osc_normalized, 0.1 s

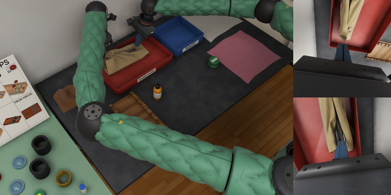R 981 44 56, 7 31 -95, 99 7 10, 0. L 976 239 132, 0 0 -100, -100 0 0, 2. Base. Camera 106 683 1091, 46 -37 -81, -62 -78 0

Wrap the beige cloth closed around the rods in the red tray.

[0.000, 0.040, 0.018, 0.049, -0.015, -0.007, 1.00, 0.000, 0.000, 0.000, 0.000, 0.000, 0.000, 0.94, 0.000, 0.000, 0.000]
